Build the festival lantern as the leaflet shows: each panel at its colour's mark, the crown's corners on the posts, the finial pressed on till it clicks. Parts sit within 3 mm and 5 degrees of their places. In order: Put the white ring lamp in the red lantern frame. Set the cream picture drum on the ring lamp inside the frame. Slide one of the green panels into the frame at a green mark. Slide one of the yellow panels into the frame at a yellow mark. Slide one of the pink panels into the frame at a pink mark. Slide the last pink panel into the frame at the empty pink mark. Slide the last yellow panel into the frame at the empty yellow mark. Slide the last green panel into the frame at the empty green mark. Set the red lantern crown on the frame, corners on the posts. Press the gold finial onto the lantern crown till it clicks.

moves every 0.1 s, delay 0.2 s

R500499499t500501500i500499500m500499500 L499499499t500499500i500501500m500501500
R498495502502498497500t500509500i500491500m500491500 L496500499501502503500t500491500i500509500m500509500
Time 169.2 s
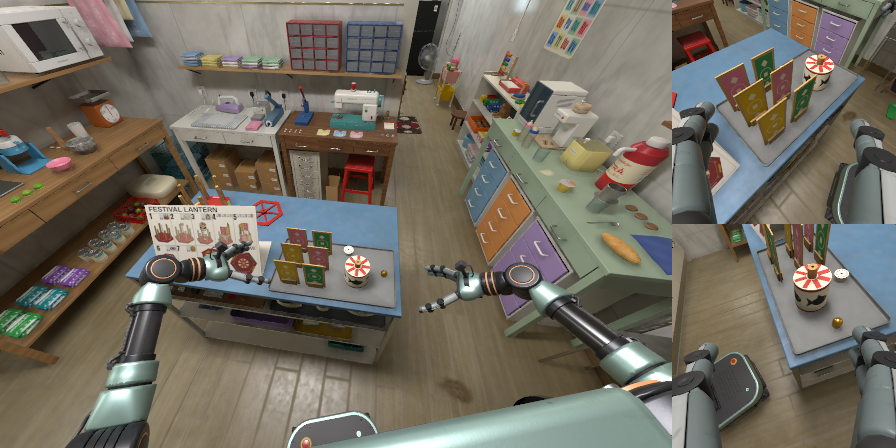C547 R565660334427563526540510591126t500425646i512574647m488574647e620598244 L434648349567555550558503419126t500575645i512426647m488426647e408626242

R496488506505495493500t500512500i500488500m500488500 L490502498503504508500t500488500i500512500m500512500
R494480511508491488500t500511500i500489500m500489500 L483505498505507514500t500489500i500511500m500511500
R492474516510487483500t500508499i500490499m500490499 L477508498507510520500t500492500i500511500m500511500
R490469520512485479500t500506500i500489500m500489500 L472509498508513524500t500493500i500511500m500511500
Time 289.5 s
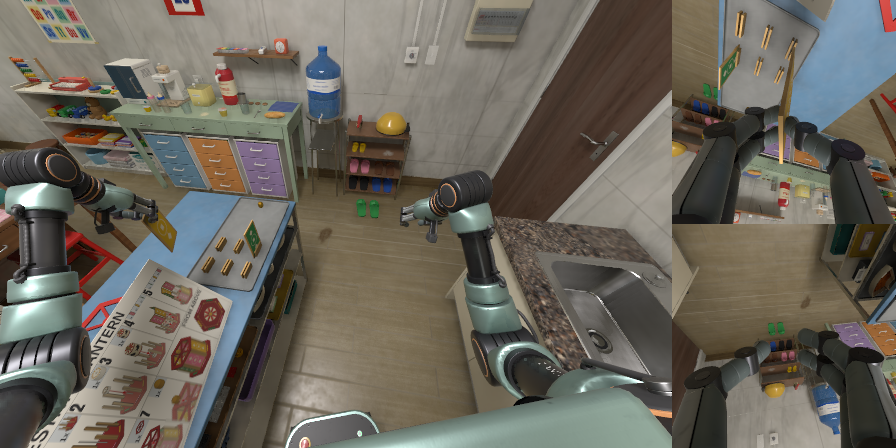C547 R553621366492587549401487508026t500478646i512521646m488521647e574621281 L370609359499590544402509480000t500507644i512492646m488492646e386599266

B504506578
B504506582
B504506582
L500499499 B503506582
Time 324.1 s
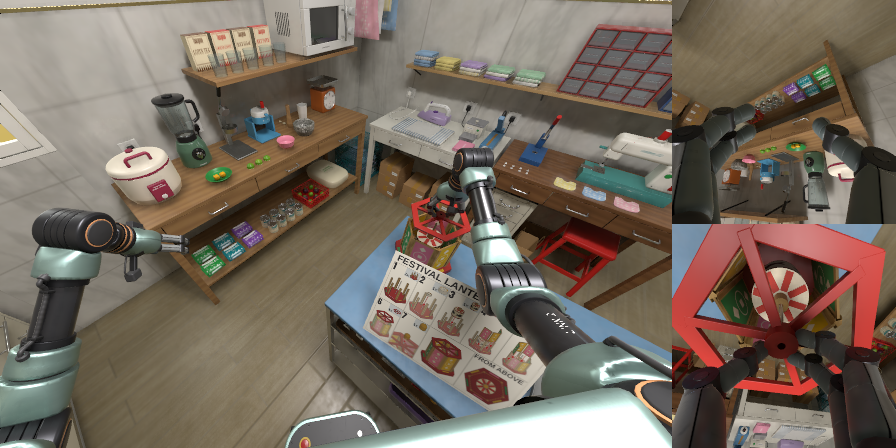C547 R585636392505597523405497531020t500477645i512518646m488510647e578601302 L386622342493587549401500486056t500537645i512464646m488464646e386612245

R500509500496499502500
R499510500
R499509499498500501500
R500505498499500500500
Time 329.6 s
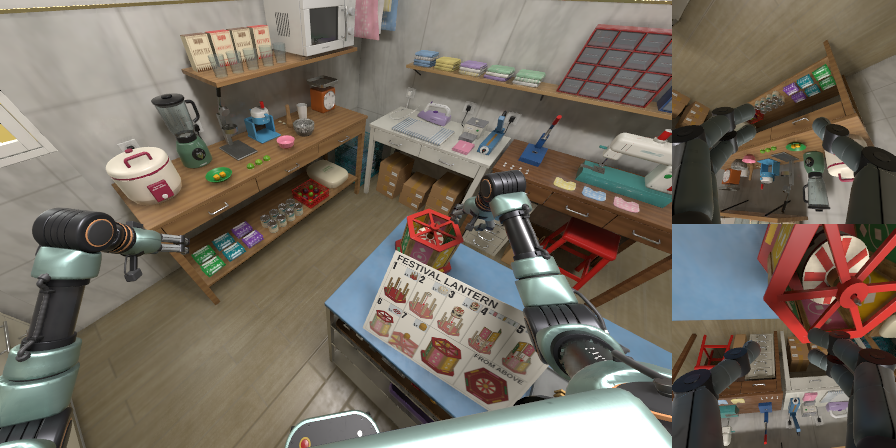C547 R606638381519591537421492560046t500468646i512531646m488532647e598607282 L386622342493587549401500486056t500537645i512464646m488464646e386612245

hold
hold
B500500498
B500499492
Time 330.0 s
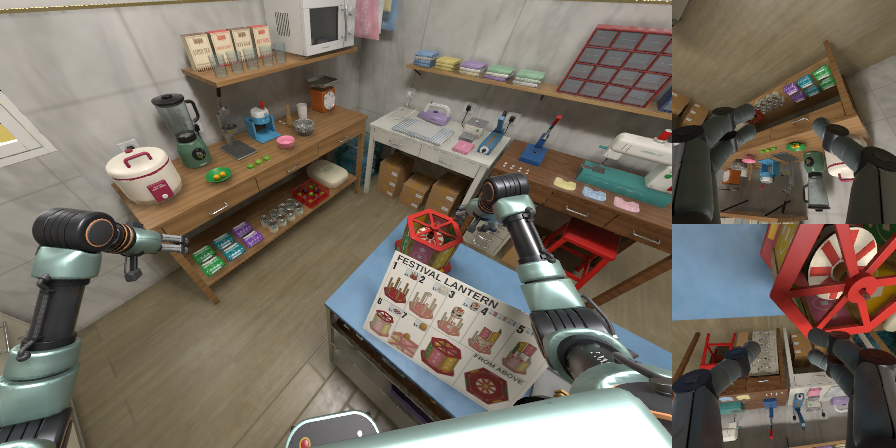C547 R607638380520591538421492561046t500468646i512531646m488532647e598607282 L386622342493587549401500486056t500537645i512464646m488464646e386612245

B500497482
R501499499 B499496473
B499495463
B498494454
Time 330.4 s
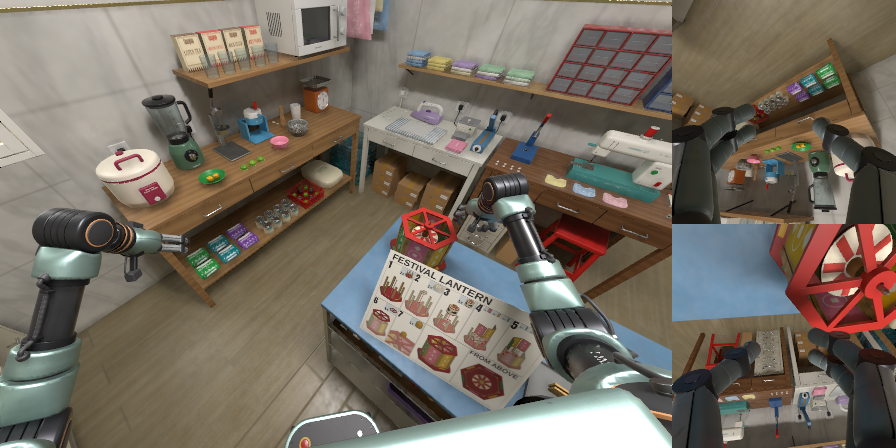C547 R607638380520591537421492561046t500468646i512531646m488532647e599607282 L386622342493587549401500486056t500537645i512464646m488464646e387612245

B498492447
B498491439
B498491434
B498491427
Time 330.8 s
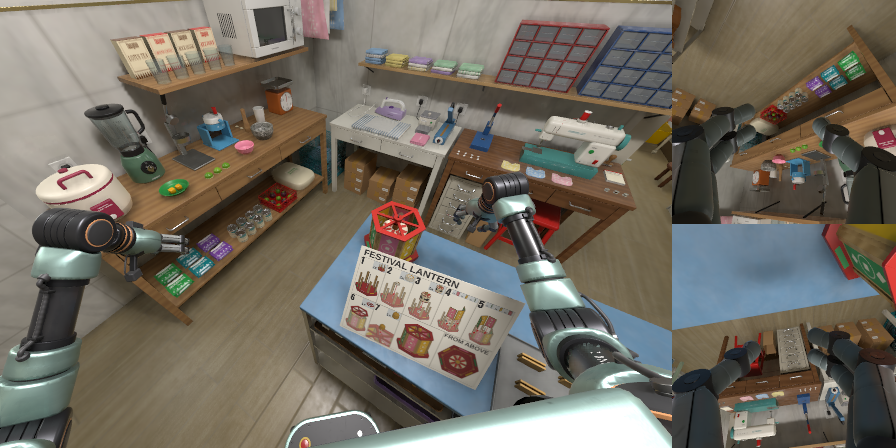C547 R607638380520591538421492561046t500468646i512531646m488532647e598607282 L386622342493587549401500486056t500537645i512464646m488464646e386612245

B497490424
B497489420
B497489418
B497489416
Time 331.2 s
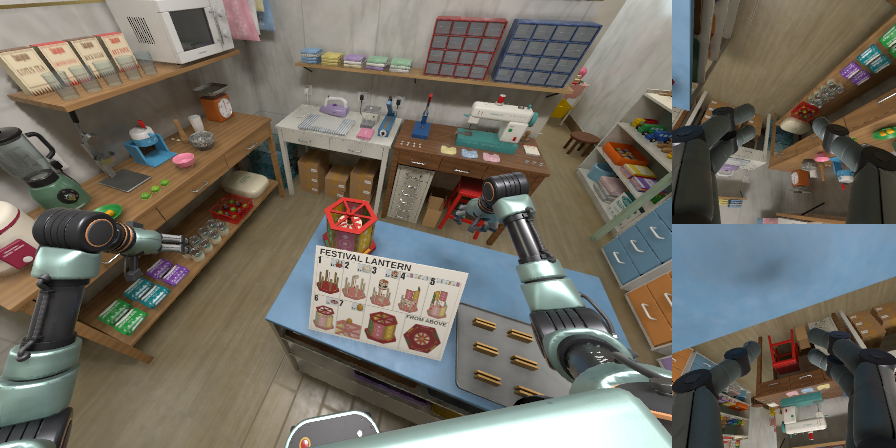C547 R607638380520591537421492561046t500468646i512531646m488532647e599607281 L386622342493587549401500486056t500537645i512464646m488464646e386612245

B497488416
B497488417
B498489422
B498490426
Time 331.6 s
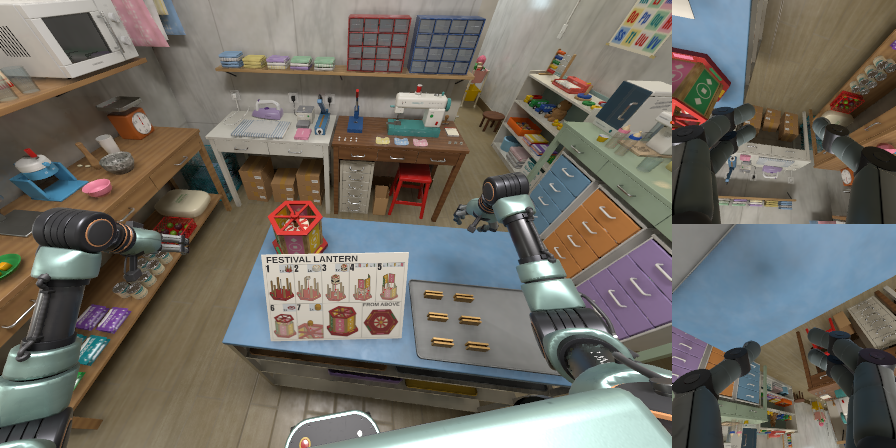C547 R607638380519591537421492560046t500468646i512531646m488532647e596607284 L386622342493587549401500486056t500537645i512464646m488464646e384612242

B498491429
B498492436
B498492441
B498493448
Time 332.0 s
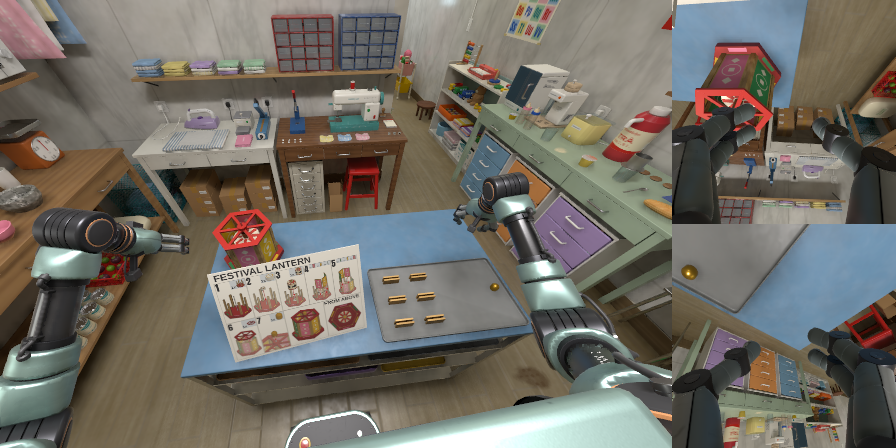C547 R607638380519591538421492560046t500468646i512531646m488532647e598607281 L386622342493587549401500486056t500537645i512464646m488464646e386612245

B498494455
B499495465
B500496475
B500498484
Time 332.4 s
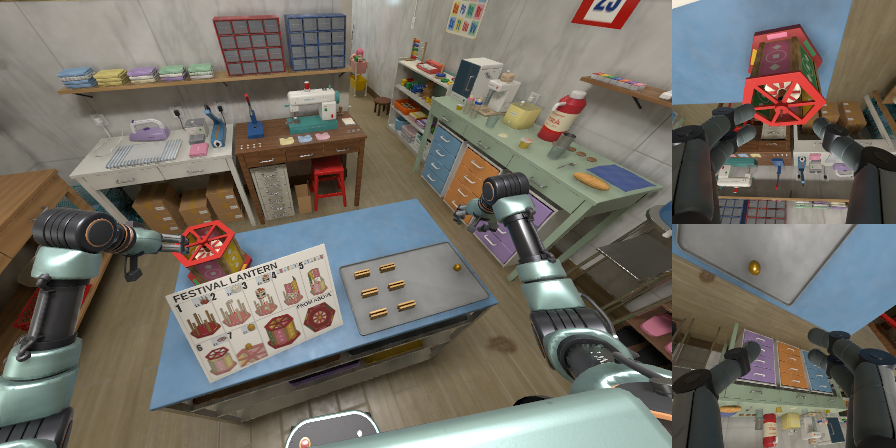C547 R606638380519591538421492560046t500468646i512531646m488532647e598607282 L386622342493587549401500486056t500537645i512464646m488464646e386612245

hold
hold
hold
hold
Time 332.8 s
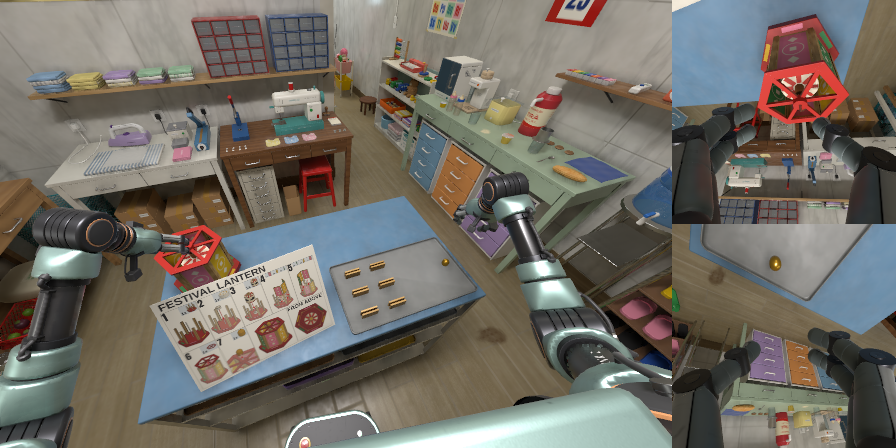C547 R607638380519591538421492560046t500468646i512531646m488532647e598607282 L386622342493587549401500486056t500537645i512464646m488464646e386612245

hold
hold
R500508499
R500518499
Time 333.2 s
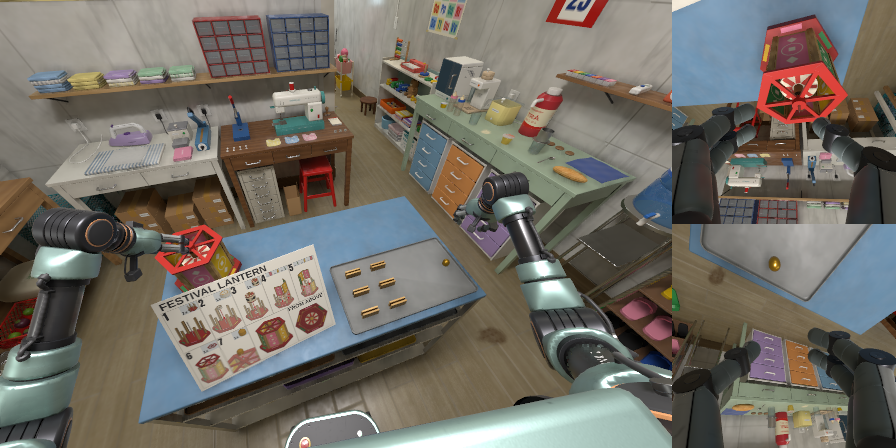C547 R607638380520591538421492561046t500468646i512531646m488532647e598607282 L386622342493587549401500486056t500537645i512464646m488464646e386612245

R499530499
R500537499
R500543499
R500547499
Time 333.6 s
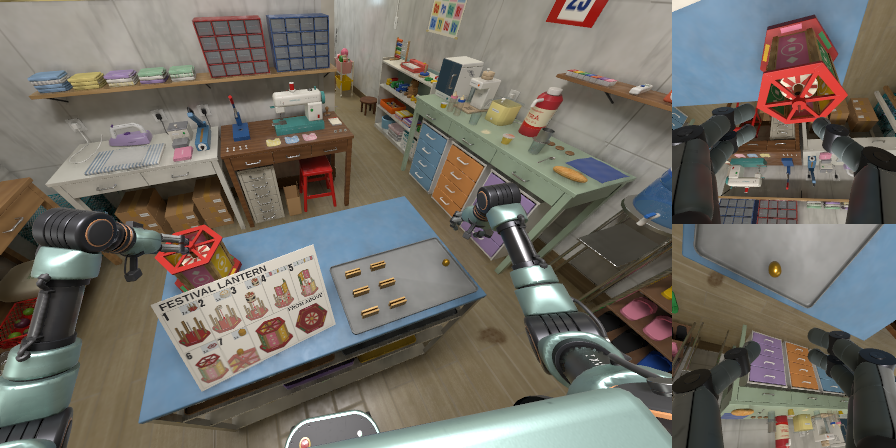C547 R607652381520591537421492561046t500468646i512531646m488532647e595611280 L386622342493587549401500486056t500537645i512464646m488464646e386612245

R500547499
R500546499
R499541499
R499535498
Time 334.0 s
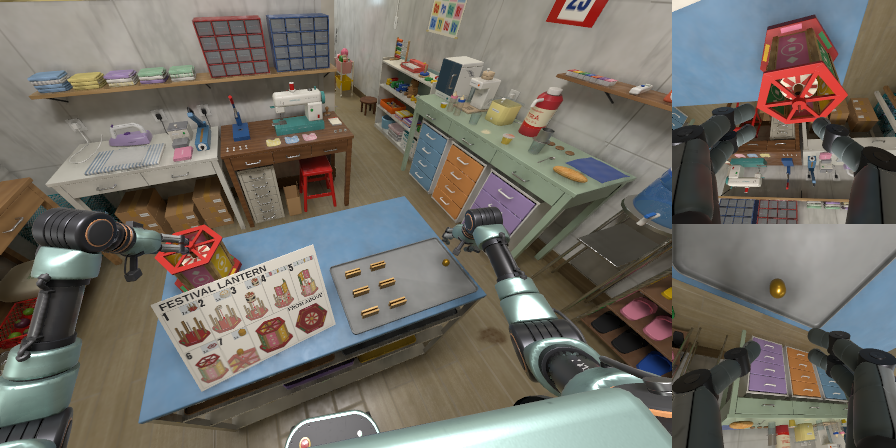C547 R607670381519591537421492561046t500468646i512531646m488532647e590615279 L386622342493587549401500486056t500537645i512464646m488464646e386612245

R500525499
R500516499
R500507499
hold
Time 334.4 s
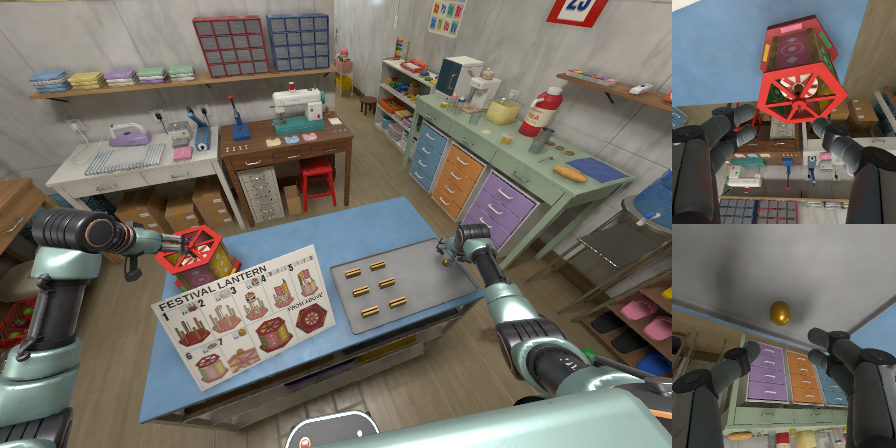C547 R607682381520591537421492561046t500468646i512531646m488532647e586616280 L386622342493587549401500486056t500537645i512464646m488464646e386612245

hold
R500507498t500504500i500496500m500496500
R500516498t500504499i500497500m500497500
R500520499t500513497i500490498m500490498
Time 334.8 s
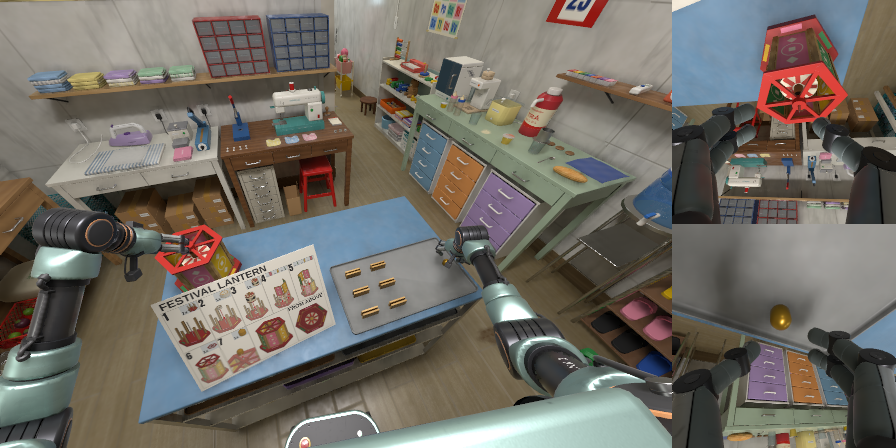C547 R606686381520591537421492561043t500470646i512529646m488530647e585616281 L386622342493587549401500486056t500537645i512464646m488464646e386612245

R500519499t500503500i500498500m500498500
R500515499500500500500t500510498i500492499m500492499
R500511499t500495501i500503501m500502501
R500505499t500495501
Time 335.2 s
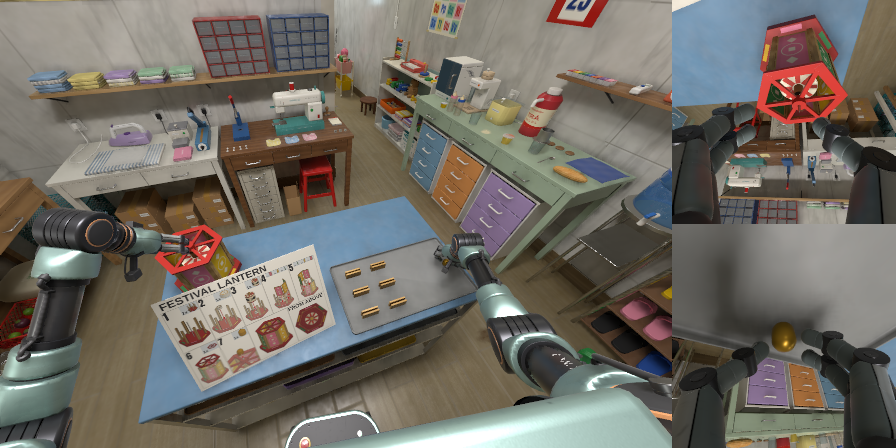C547 R606693380520591537421492561030t500477644i512524646m488525646e582616283 L386622342493587549401500486056t500537645i512464646m488464646e386612245

hold
hold
Rt500504500i500496500m500495500
Rm500495500
Rm500495500
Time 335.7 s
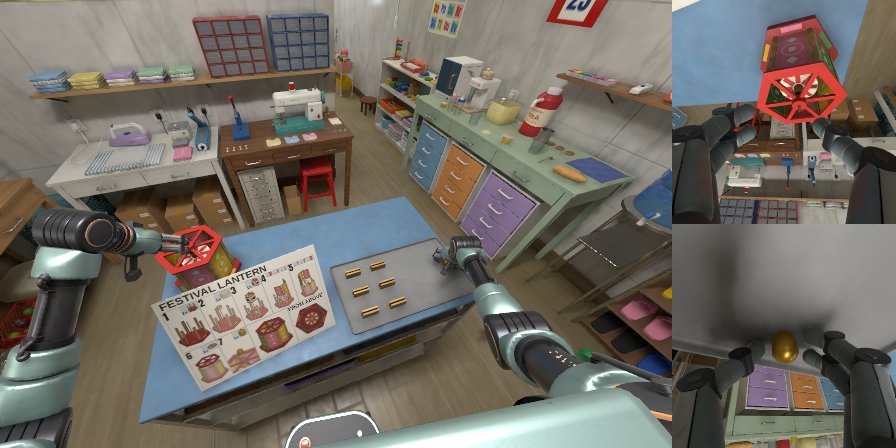C547 R606694381520591537421492561036t500473645i512526646m488526647e582616284 L386622342493587549401500486056t500537645i512464646m488464646e386612245

Rt500504500i500496500m500495500
Rt500504500i500496500m500495500
Rt500504500i500496500m500495500
Rt500504500i500496500m500495500
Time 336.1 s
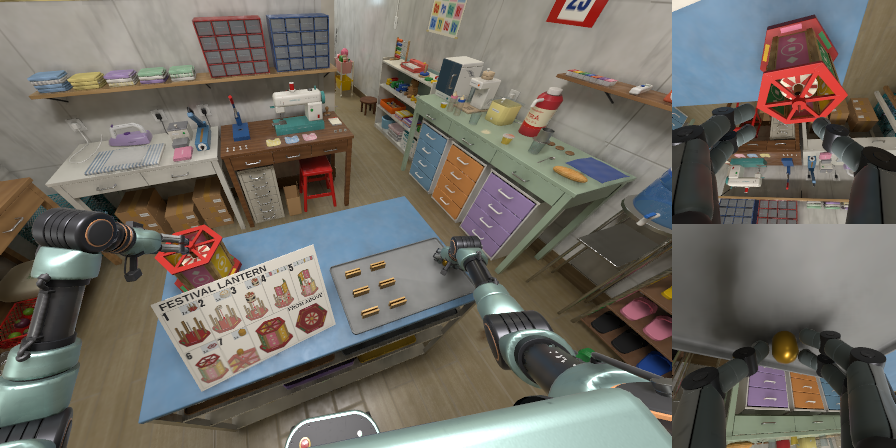C547 R606694380520591537421492561025t500478645i512522646m488520647e582616284 L386622342493587549401500486056t500537645i512464646m488464646e386612245

Rt500499500i500496500m500499500
Ri500496500
Ri500496500
Ri500495500
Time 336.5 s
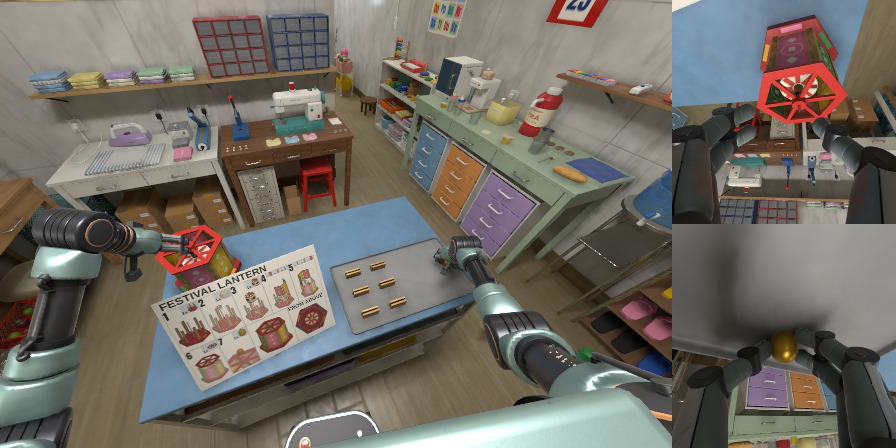C547 R606694381520591537421492561021t500480645i512517646m488518647e582616284 L386622342493587549401500486056t500537645i512464646m488464646e386612245

Ri500495500
Ri500499500m500499500
Rt500512496i500491496m500490497
Rt500524490i500482492m500481493
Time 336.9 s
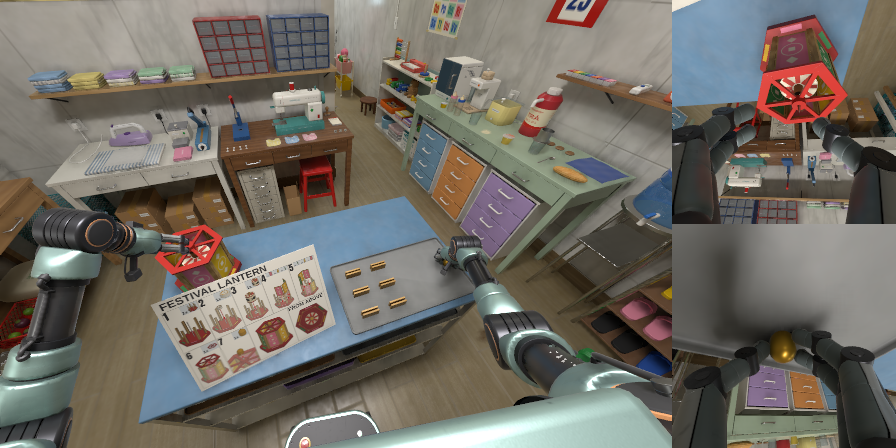C547 R606694381519591537421492561021t500478645i512515647m488517647e582616284 L386622342493587549401500486056t500537645i512464646m488464646e386612245

Rt500531484i500476488m500476488
Rt500526486i500480490m500478489
Rt500521491i500483493m500481492
Rt500519491i500484493m500482492
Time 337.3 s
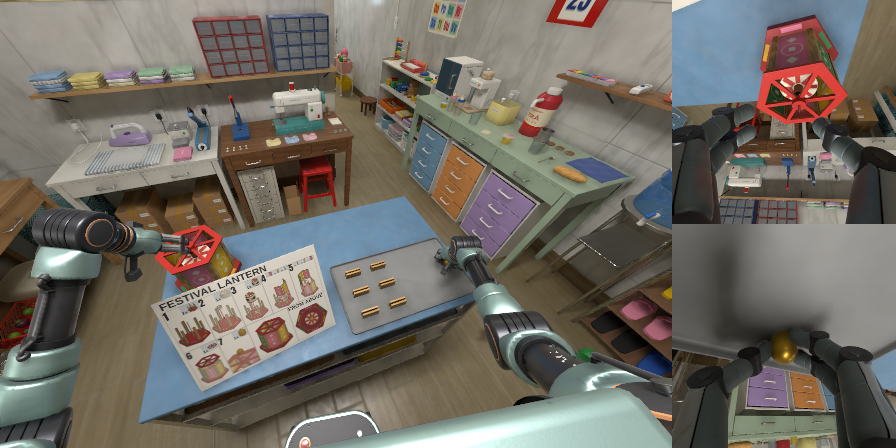C547 R606694381519591537421492561014t500483644i512513646m488515646e582616284 L386622342493587549401500486056t500537645i512464646m488464646e386612245

hold
hold
R500490499
R500478499
R501466500
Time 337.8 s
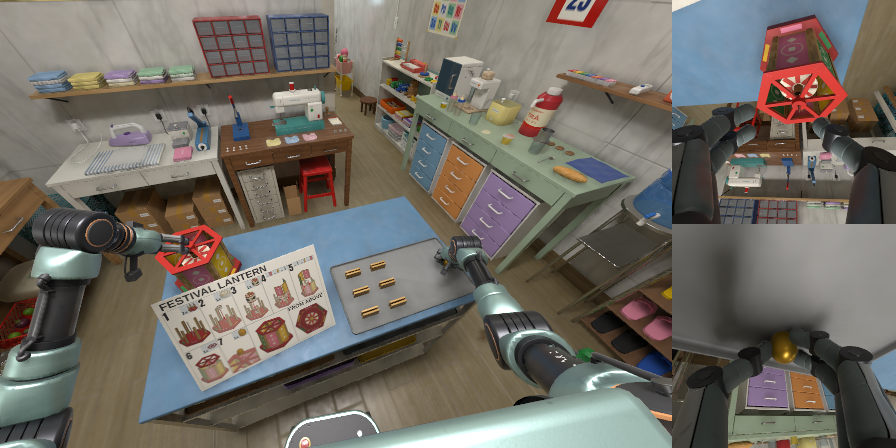C547 R606694380519591537421492561015t500482644i512513646m488515646e582616283 L386622342493587549401500486056t500537645i512464646m488464646e386612245

R500459499
R501452500500499501500t500521491i500483493m500481492
R500449501500498502500t500524488i500480491m500478490
R501447503500497502500t500527487i500478490m500476489
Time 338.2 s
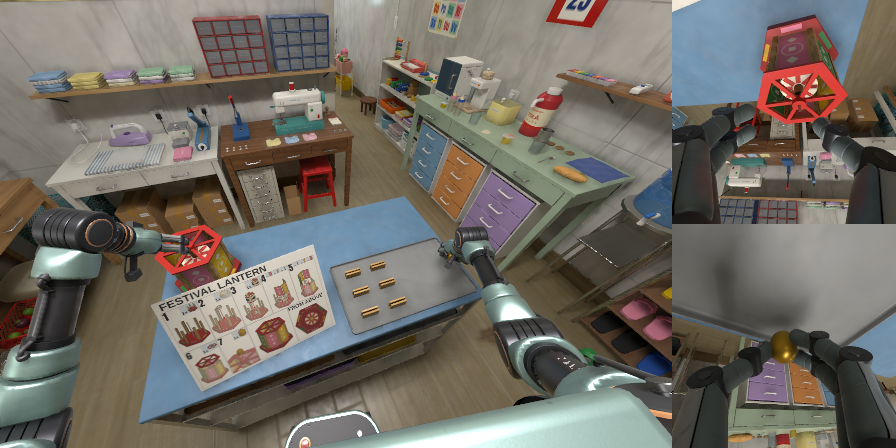C547 R606679381519591537421492560015t500482644i512513646m488515646e588616279 L386622342493587549401500486056t500537645i512464646m488464646e386612245

R501449503499497502500t500528485i500477489m500475488
R502449503499498502500
R501448503500498502500
R501452502500498502500
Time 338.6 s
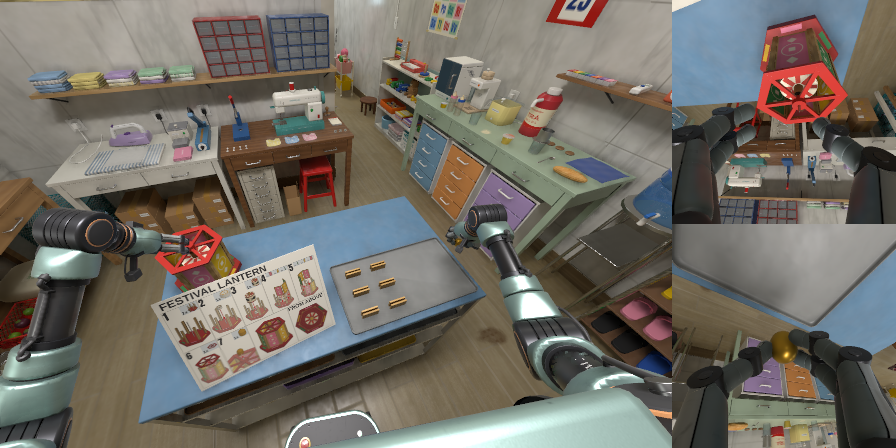C547 R607655382515591538419490557014t500482644i512513646m488515646e595611281 L386622342493587549401500486056t500537645i512464646m488464646e386612245

R501459502500498502500t500526487i500479490m500476489
R501470501t500520492i500483493m500481492
R500480500500499501500t500519492i500484493
R500489500
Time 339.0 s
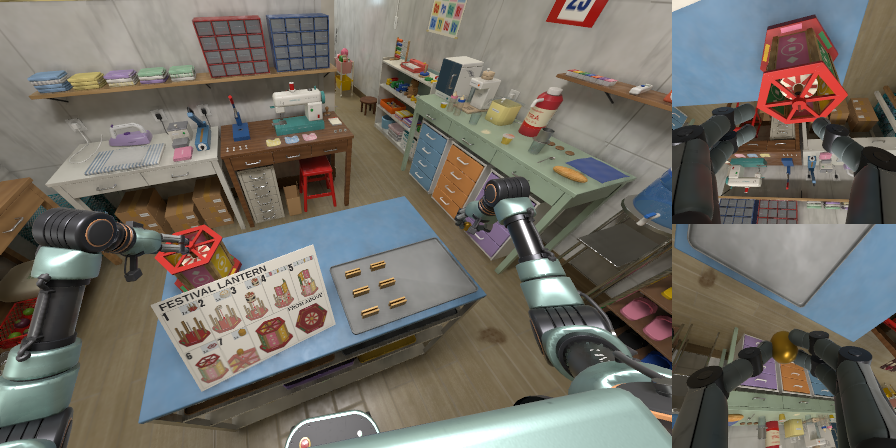C547 R607638383512592538417488555014t500482644i512513646m488515646e599605284 L386622342493587549401500486056t500537645i512464646m488464646e386612245

Rm500482492
R500499499
hold
hold
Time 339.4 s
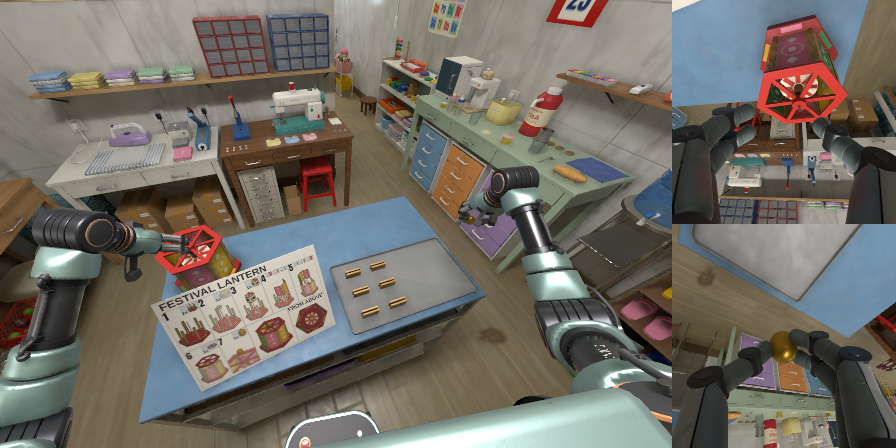C547 R607636384511592538417488555015t500482644i512513646m488515646e599604284 L386622342493587549401500486056t500537645i512464646m488464646e386612245

B500501505
B500504513
B500507522
B500509531
R497497498 B500512541
B499514549
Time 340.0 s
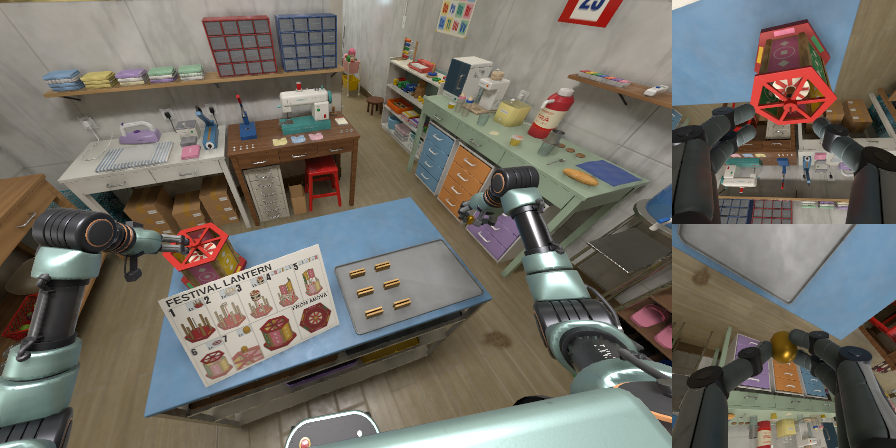C547 R607636384511592538417487555015t500482644i512513646m488515646e597604286 L386621342493587549401500486056t500537645i512464646m488464646e384612243

B499516557
B499518564
B499520569
B499521574
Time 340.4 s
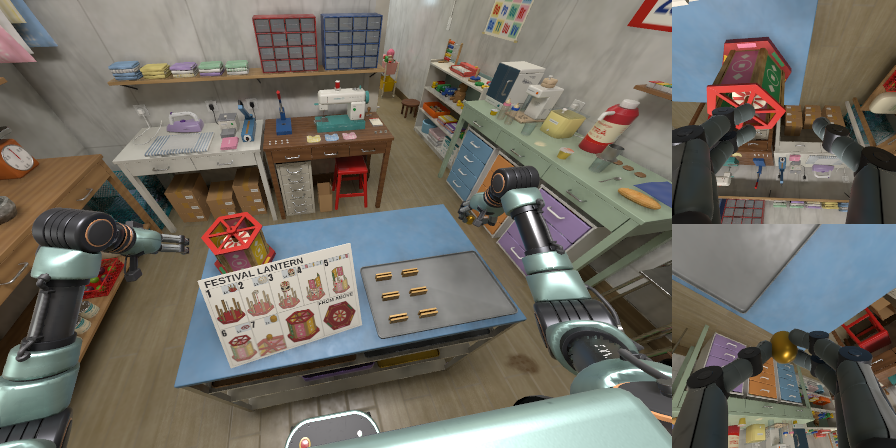C547 R607636383511592538417487555015t500482644i512513646m488515646e599604284 L386622342493587549401500486056t500537645i512464646m488464646e386612245

B499522578
B498523580
B498524584
B498524584
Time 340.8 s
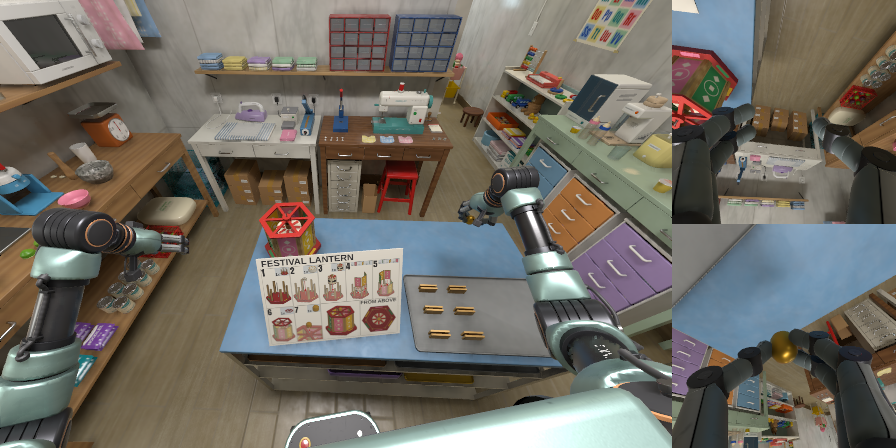C547 R607636383511592538417488555015t500482644i512513646m488515646e599604284 L386622342493587549401500486056t500537645i512464646m488464646e386612244

B499523582
B498523580
B498523580
B499521573
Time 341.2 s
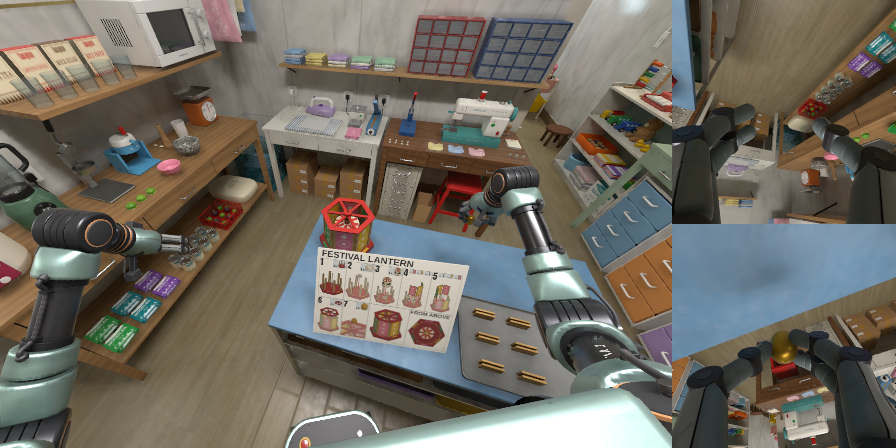C547 R607636383511592538417488555015t500482644i512513646m488515646e599604284 L386622342493587549401500486056t500537645i512464646m488464646e386612245

B499519570
B499518565
B499517559
B500514549
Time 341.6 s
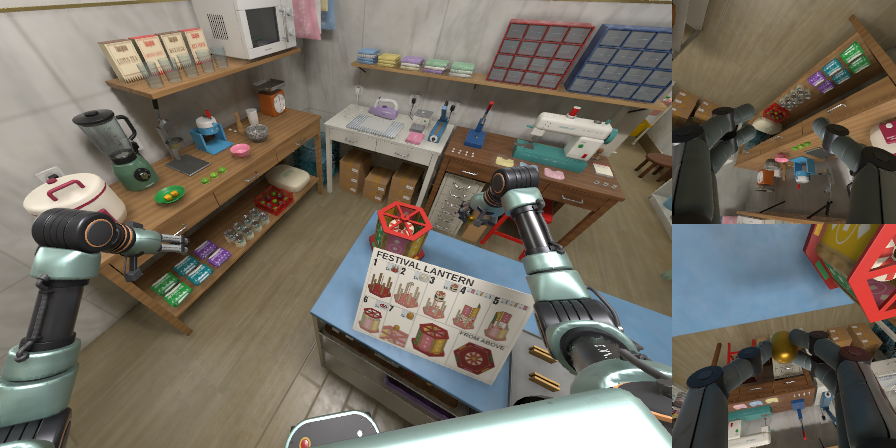C547 R607636383512592538417488555015t500482644i512513646m488515646e597604286 L386622342493587549401500486056t500537645i512464646m488464646e385612242

B500512542
B500509533
B500506523
B500504514
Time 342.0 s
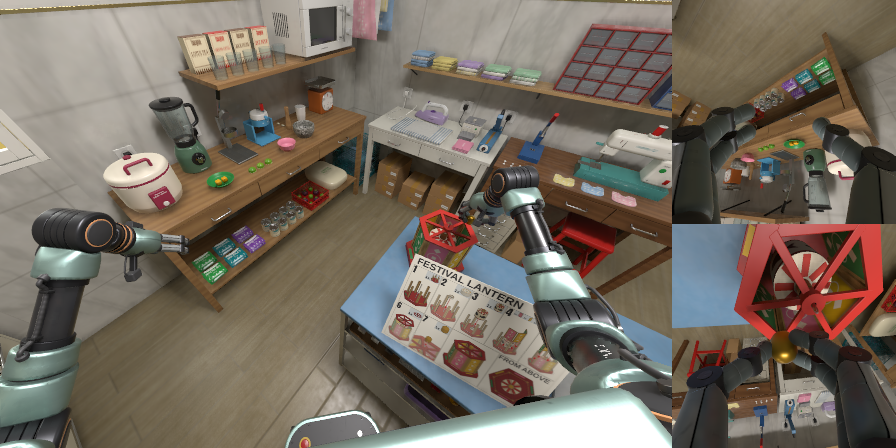C547 R607635383512592538417488555015t500482644i512513646m488515646e600604284 L386622342493587549401500486056t500537645i512464646m488464646e387612245

hold
hold
hold
hold
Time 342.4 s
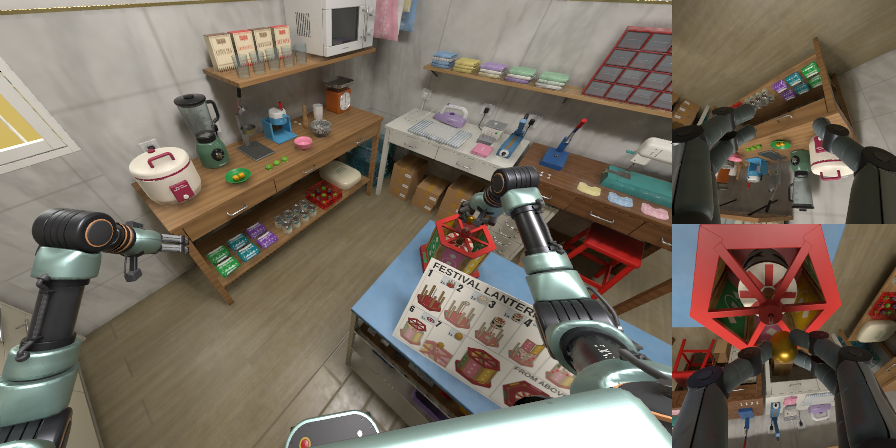C547 R607636383512592538417488555015t500482644i512513646m488515646e600604284 L386622342493587549401500486056t500537645i512464646m488464646e386612245

hold
hold
R502505498
R505511498500501500500
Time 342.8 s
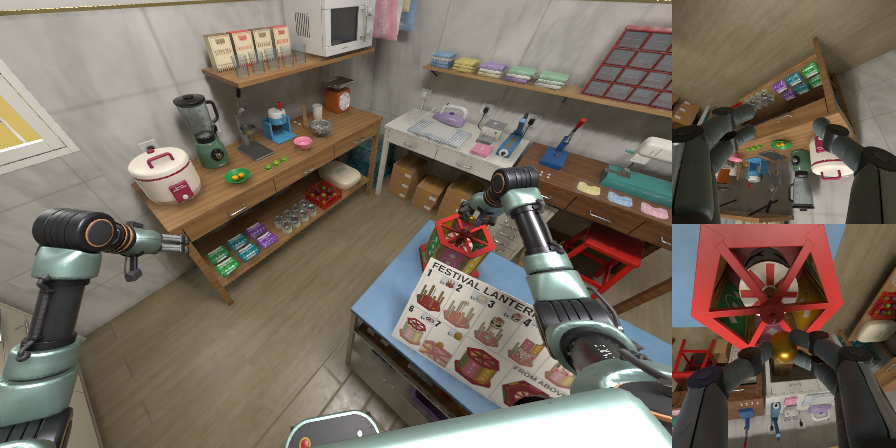C547 R607636383511592538417488555015t500482644i512513646m488515646e599604284 L386622342493587549401500486056t500537645i512464646m488464646e386612245

R505514498
R503511498
R501506498
hold
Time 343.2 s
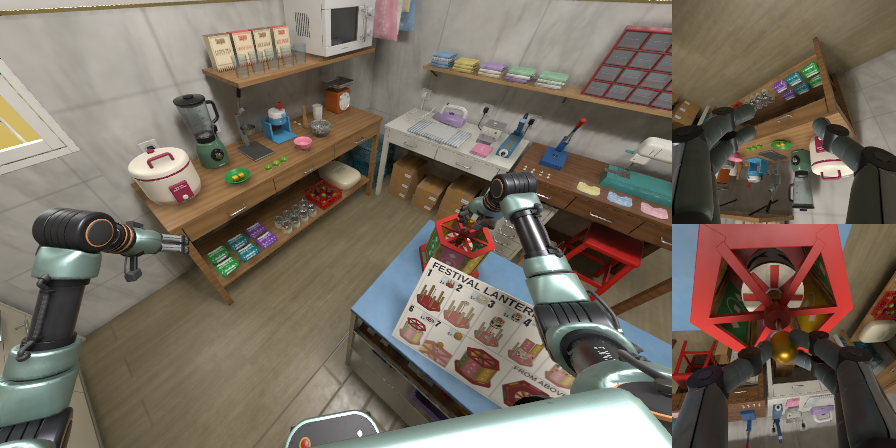C547 R609641383512592538418488555015t500482644i512513646m488515646e599605283 L386622342493587549401500486056t500537645i512464646m488464646e386612245

hold
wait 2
R500500499
R500501499500501500500
R500502499
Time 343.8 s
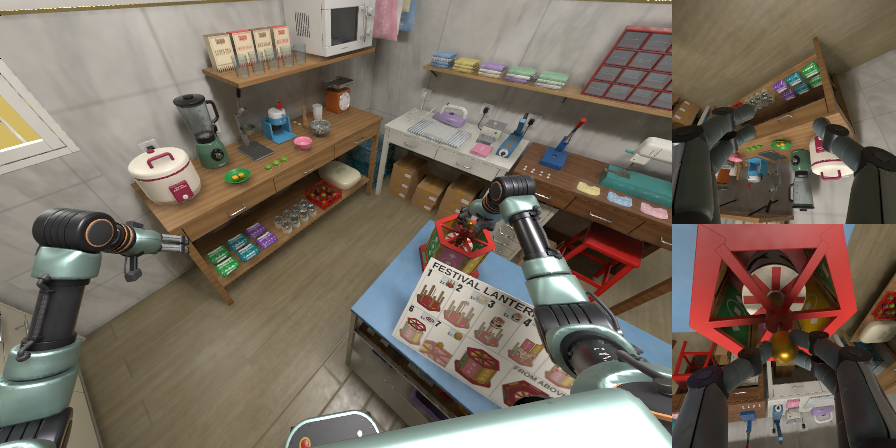C547 R609642383512592538418488555015t500482644i512513646m488515646e599605283 L386622342493587549401500486056t500537645i512464646m488464646e386612245

R500503499
R500504498
R500504498
R500503498m500481491
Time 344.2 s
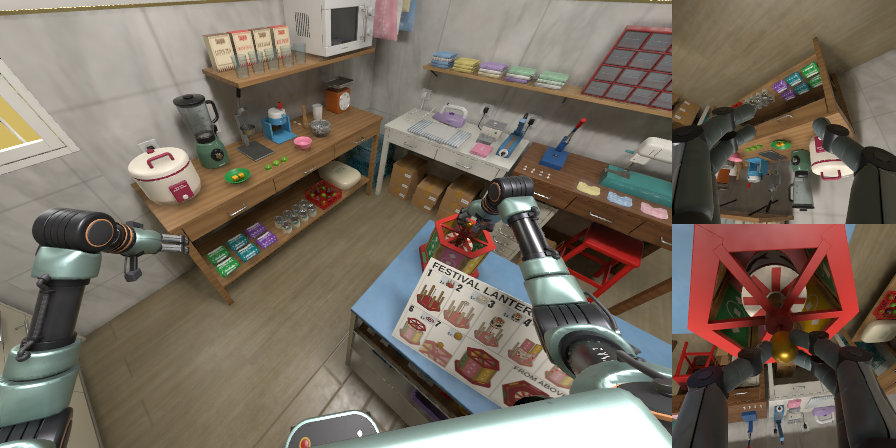C547 R609643383512592538418488556015t500482644i512513646m488515646e599606283 L386622342493587549401500486056t500537645i512464646m488464646e386612245

R500502499
hold
hold
hold
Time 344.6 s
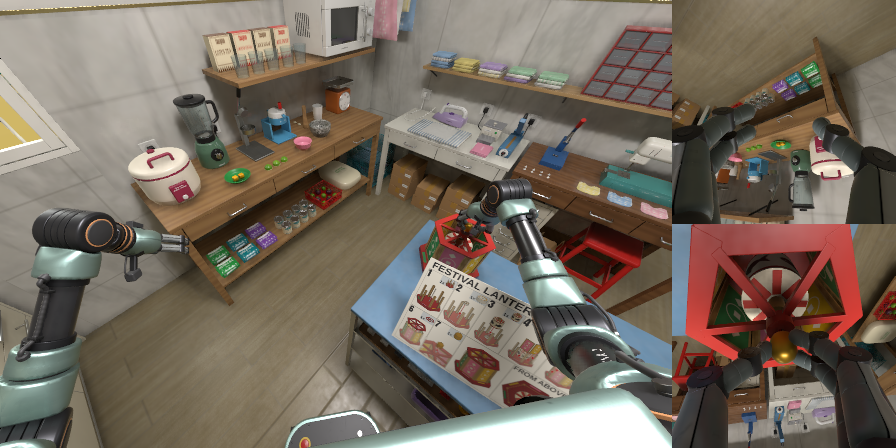C547 R609645383512592538418488556015t500482644i512513646m488515646e598606283 L386622342493587549401500486056t500537645i512464646m488464646e386612245

hold
R500501498499500500500
R500504498
R500506498
R500507498
R500506498
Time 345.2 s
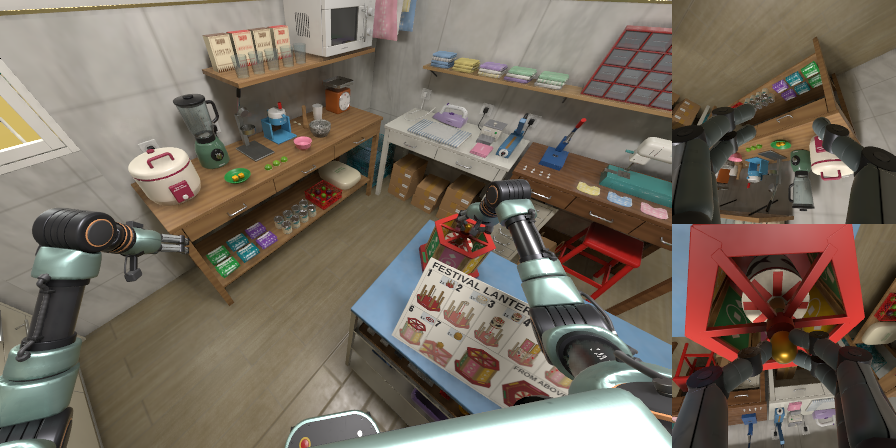C547 R609646383512592537418488556015t500482644i512513646m488515646e598607283 L386622342493587549401500486056t500537645i512464646m488464646e386612245

R500508498t500522490i500482492m500479490
R500511498t500525488i500480490m500476489
R500512498t500528486i500478489m500474487
R500513498
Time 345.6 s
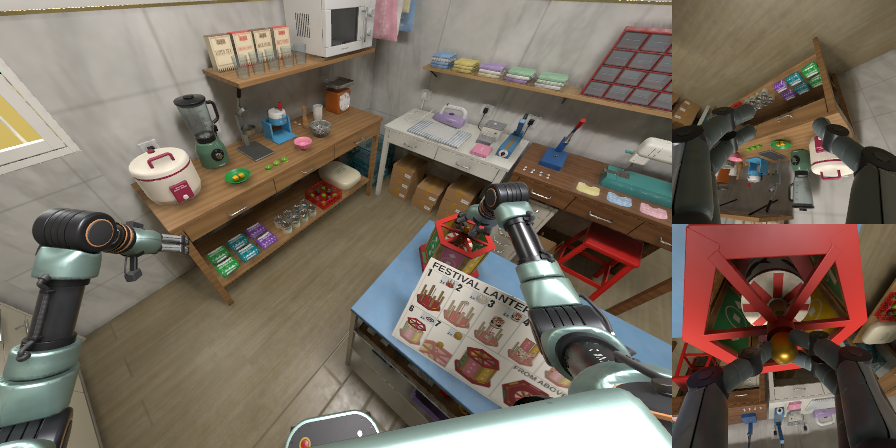C547 R609647384512592538418488556014t500482644i512512646m488515646e598607284 L386622342493587550401500486056t500537645i512464646m488464646e387612246

R500512498t500529485m500476489
hold
hold
R500507498
R500502498
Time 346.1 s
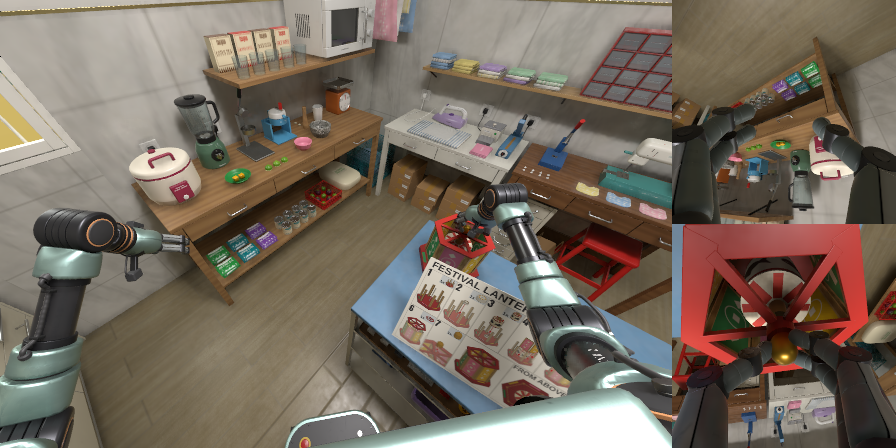C547 R609648384513592538418488556014t500482644i512512646m488515646e598607284 L386622343493587550401500486056t500537645i512464646m488464646e387613246

R500498498
R500496498
R500496498
Rt500524489i500481492m500480492
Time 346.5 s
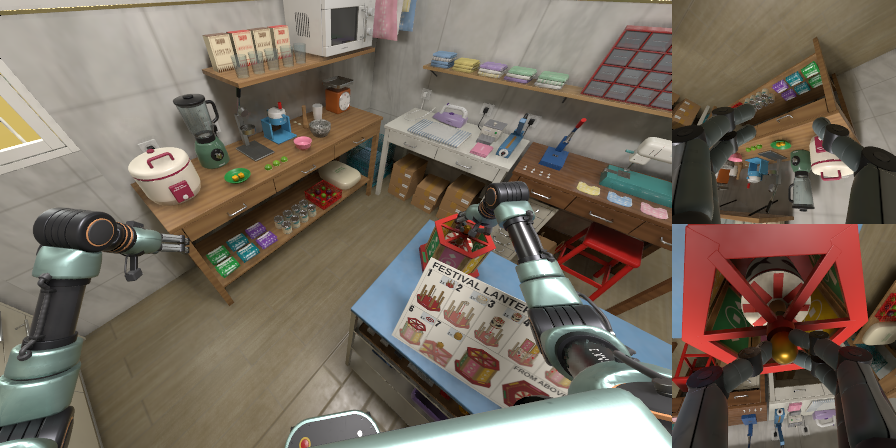C547 R609647383512592537418488556014t500482644i512513646m488515646e598607283 L386622342493587549401500486056t500537645i512464646m488464646e386612245

R499496498t500523489i500482492
Rt500526487i500479490m500478490
Rt500521490i500483492m500482492
Rt500508497i500494498m500494498
Rt500499500i500501500m500501500
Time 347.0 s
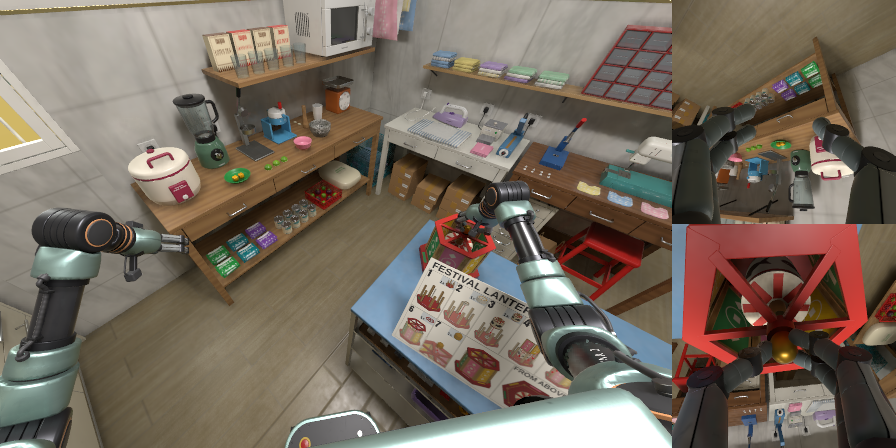C547 R609647383512592537418488556015t500482644i512513646m488515646e598607282 L386622342493587549401500486056t500537645i512464646m488464646e386612245

Rt500498500i500502500m500502500
R500497498t500497500i500503500m500503500
Rt500497500i500504500m500504500
Rt500492500i500512500m500508500
Rt500494500i500510500
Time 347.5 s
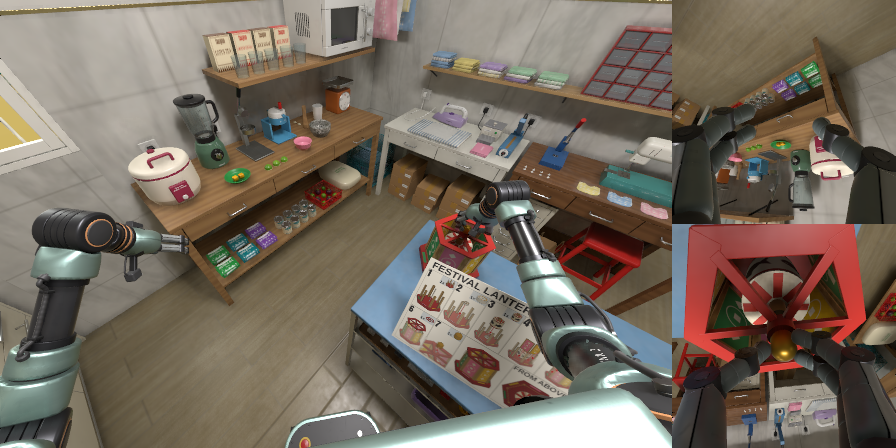C547 R609646383512592537418488556023t500477645i512517646m488519646e598607283 L386622342493587549401500486056t500537645i512464646m488464646e386612245

Rt500497501m500505500
hold
hold
Rm500501500
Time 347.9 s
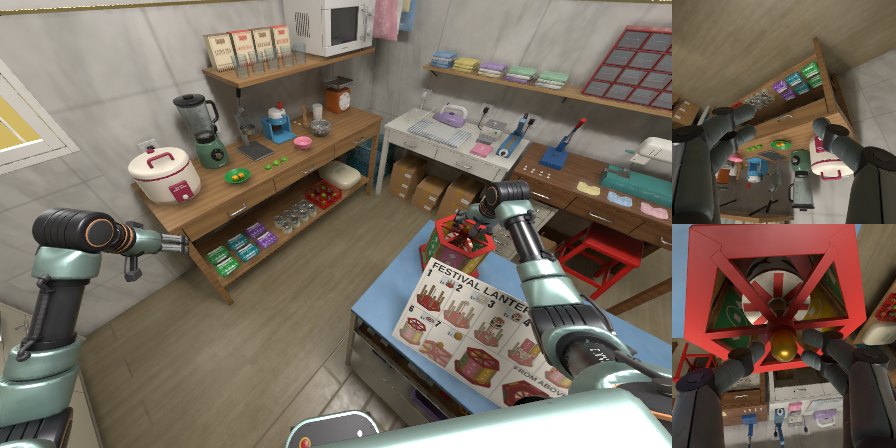C547 R609646383512592537418488556035t500473646i512526647m488525647e598607283 L386622342493587549401500486056t500537645i512464646m488464646e386612245

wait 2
R500488499t500492500i500508500m500508500
R499475497t500483500i500516500m500517500
R497462491502500499500i500516500
R494459482505500498500
